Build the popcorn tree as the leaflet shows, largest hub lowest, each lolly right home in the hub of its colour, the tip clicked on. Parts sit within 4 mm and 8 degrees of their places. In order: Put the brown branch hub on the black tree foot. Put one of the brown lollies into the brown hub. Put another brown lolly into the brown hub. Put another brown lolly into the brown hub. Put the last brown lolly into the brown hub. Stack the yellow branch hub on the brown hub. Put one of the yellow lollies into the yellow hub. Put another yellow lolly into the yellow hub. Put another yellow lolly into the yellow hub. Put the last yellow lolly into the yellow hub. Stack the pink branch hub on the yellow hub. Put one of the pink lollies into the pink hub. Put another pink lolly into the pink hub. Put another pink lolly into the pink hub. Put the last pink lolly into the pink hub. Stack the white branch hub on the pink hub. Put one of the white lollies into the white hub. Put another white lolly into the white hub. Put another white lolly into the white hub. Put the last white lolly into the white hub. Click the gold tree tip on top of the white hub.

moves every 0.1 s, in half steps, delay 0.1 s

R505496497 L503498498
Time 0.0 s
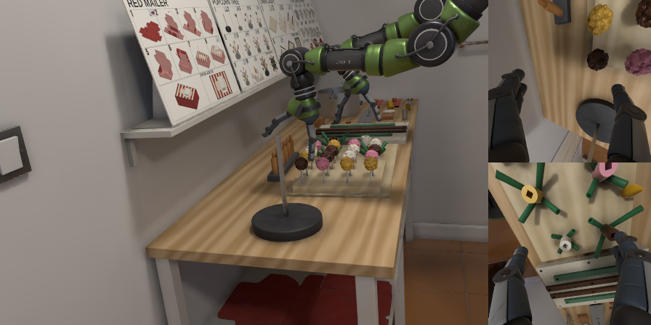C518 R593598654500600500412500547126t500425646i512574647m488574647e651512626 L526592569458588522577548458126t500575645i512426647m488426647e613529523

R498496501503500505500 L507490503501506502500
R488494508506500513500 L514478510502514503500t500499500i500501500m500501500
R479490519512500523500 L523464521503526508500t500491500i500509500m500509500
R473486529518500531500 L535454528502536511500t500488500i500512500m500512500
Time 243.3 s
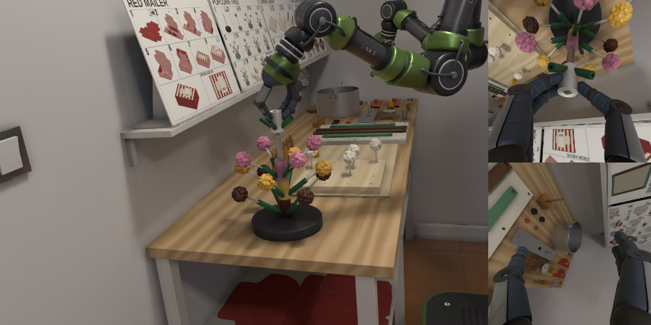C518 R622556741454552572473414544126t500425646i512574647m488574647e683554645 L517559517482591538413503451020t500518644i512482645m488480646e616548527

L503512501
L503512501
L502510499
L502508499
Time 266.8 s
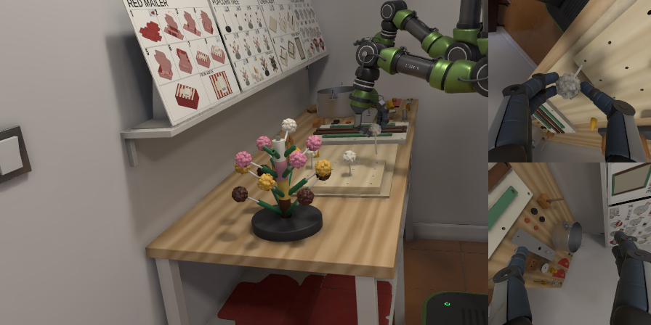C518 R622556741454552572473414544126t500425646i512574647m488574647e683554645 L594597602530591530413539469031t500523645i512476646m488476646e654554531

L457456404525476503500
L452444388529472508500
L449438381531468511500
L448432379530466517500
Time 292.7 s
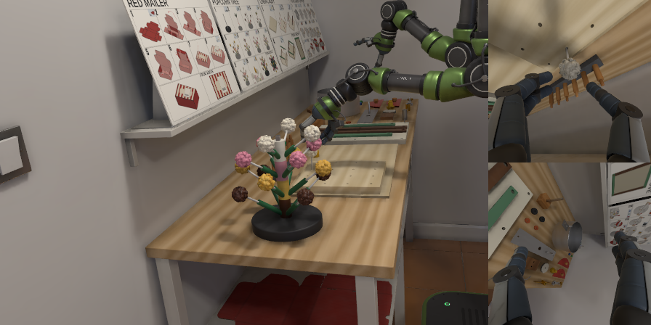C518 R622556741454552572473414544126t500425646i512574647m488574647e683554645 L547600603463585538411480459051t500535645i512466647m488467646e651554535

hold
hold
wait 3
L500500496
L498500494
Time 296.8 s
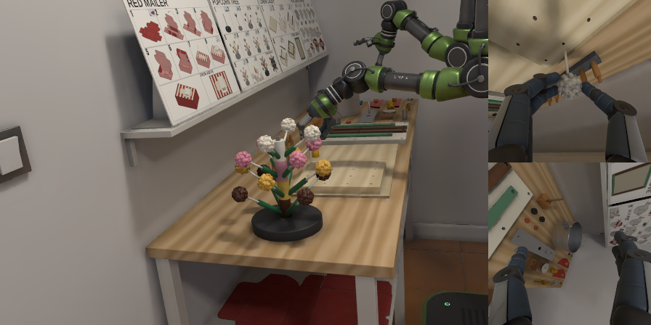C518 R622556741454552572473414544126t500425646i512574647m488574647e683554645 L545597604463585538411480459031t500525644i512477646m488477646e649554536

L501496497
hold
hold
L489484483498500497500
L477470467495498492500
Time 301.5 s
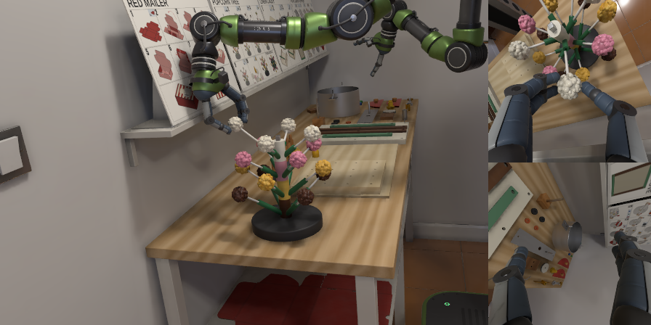C518 R622556741454552572473414544126t500425646i512574647m488574647e684554645 L491564529543590501425536445031t500525644i512477646m488477646e568510538

hold
L505502497t500490498i500509497
L506502498
hold
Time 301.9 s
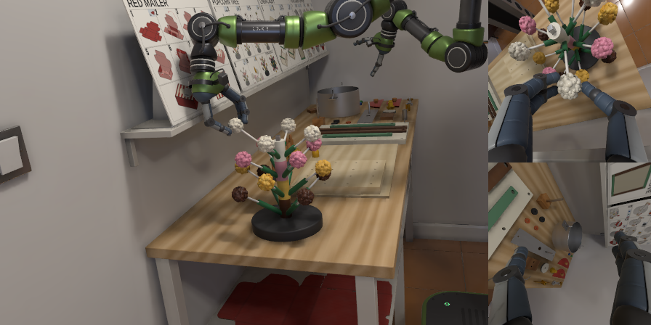C518 R622556741454552572473414544126t500425646i512574647m488574647e684554645 L492565528544590502426538444031t500525645i512478646m488477646e567509537

hold
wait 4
L503500501
L503502501
L503504501
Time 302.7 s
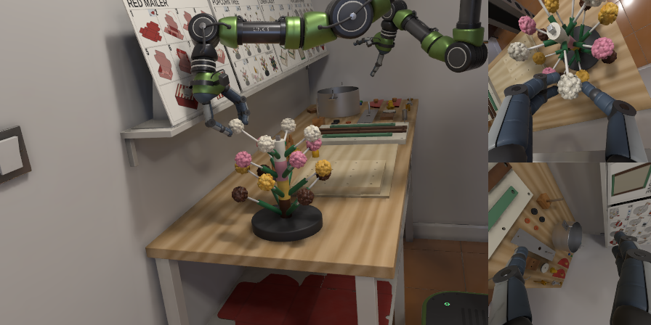C518 R622556741454552572473414544126t500425646i512574647m488574647e684554645 L492565528544590502426538444031t500525645i512478646m488477646e567509537

L504504502
L506504501
L506504501
L507504500
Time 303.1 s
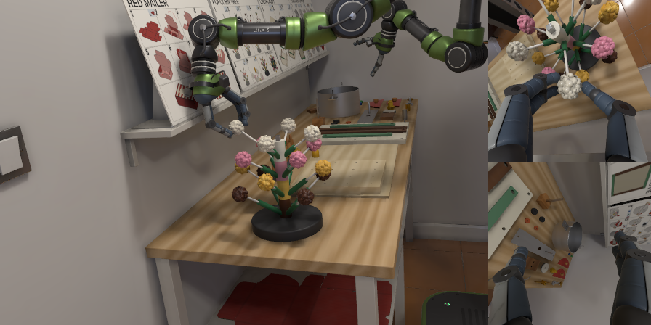C518 R622556741454552572473414544126t500425646i512574647m488574647e684554645 L492566528544590502426538444031t500525645i512478646m488477646e567509537

L508502497
L508502497
hold
hold
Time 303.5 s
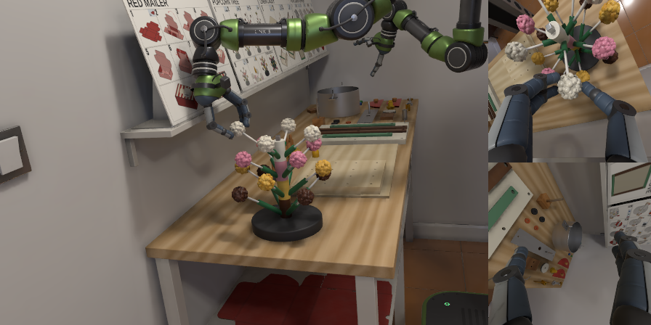C518 R622556741454552572473414544126t500425646i512574647m488574647e684554645 L492567528544590502426538444031t500525645i512478646m488477646e568510537

hold
L511502498
L518508495
L526516493500502500500
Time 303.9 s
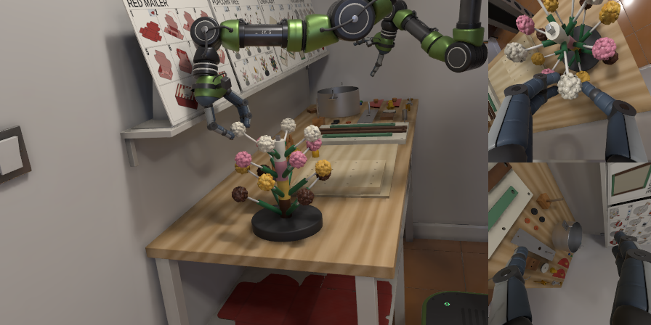C518 R622556741454552572473414544126t500425646i512574647m488574647e684554645 L493567527544590502426538444031t500525645i512478646m488477646e568511537

L530518490
L528518492
L523514495500502500500
L515508497
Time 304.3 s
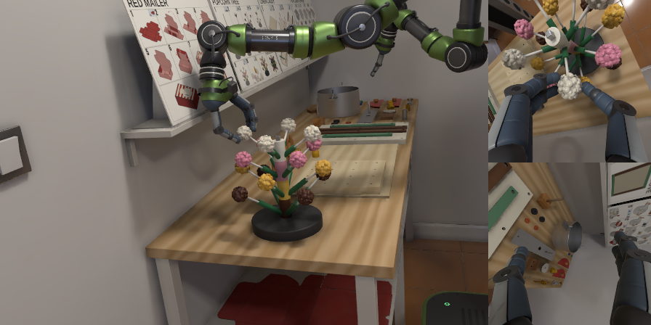C518 R622556741454552572473414544126t500425646i512574647m488574647e684554645 L497570526544590502426538444031t500525645i512478646m488477646e572516536

L511504498
hold
L506502498
hold
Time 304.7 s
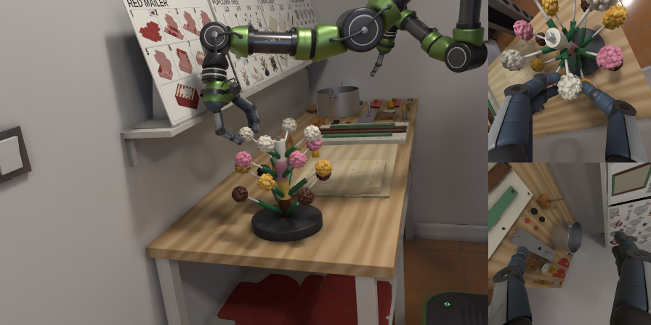C518 R622556741454552572473414544126t500425646i512574647m488574647e684554645 L497571526544590502425537445031t500525645i512478646m488477646e573518536

hold
L504500500t500492498i500506498m500506499
Lt500497500i500502500m500502500
L503500501t500501500i500499500m500499500
Lt500502500i500498500m500498500
Lt500503500i500497500m500497500
Lt500504500i500496500m500496500
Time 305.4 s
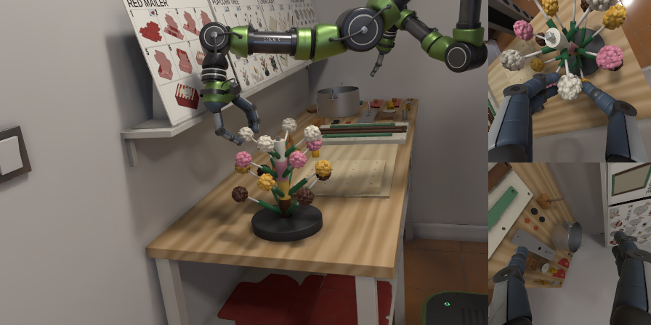C518 R622556741454552572473414544126t500425646i512574647m488574647e684554645 L498571526544590502426538445034t500527645i512477646m488476647e573518536

Lt500506500i500493500m500493500
Lt500504500
Li500495500
hold
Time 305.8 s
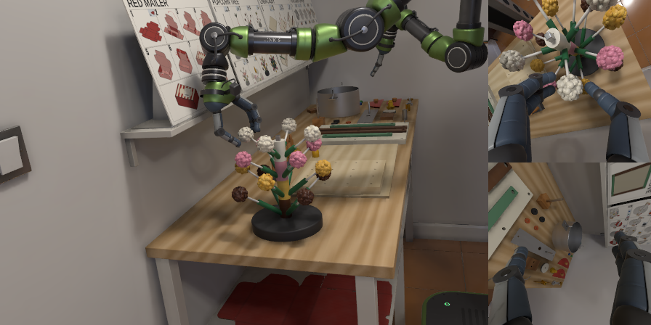C518 R622556741454552572473414544126t500425646i512574647m488574647e684554645 L498571526544590502426538445045t500532645i512471646m488470647e573517536

L502494499
L496474498
L488454500501502502500
L492452517500502512500
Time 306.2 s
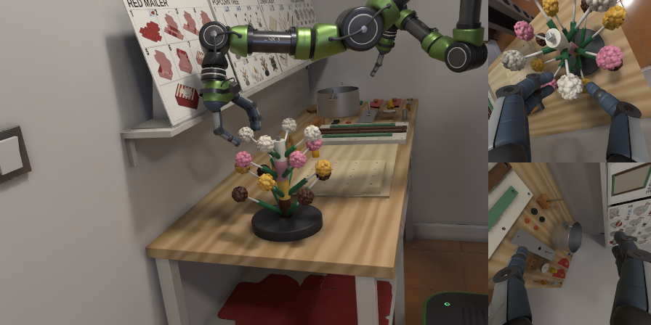C518 R622556741454552572473414544126t500425646i512574647m488574647e684554645 L497570526544590502426538445048t500533645i512468646m488468647e573517536

L503462541500504526500t500496500i500504500m500504500
L517482567499504539500t500495500m500505500
L529496586500506548500t500499500i500501500m500501500
L538506599503506548500t500496499i500503500m500503499
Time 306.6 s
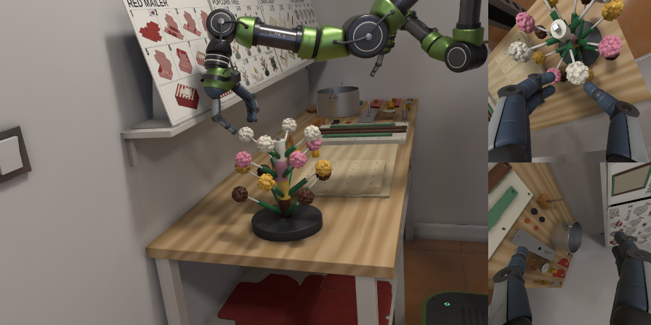C518 R622556741454552573473414544126t500425646i512574647m488574647e684554645 L496565532532595501420527446041t500529645i512471646m488471647e576522538

L542512609503508546500t500499500m500502500
L546520620504510540500t500496499m500504499
L549528631505512533500t500492498i500505499m500507499
L552534636506514525500t500501500i500500501m500499500
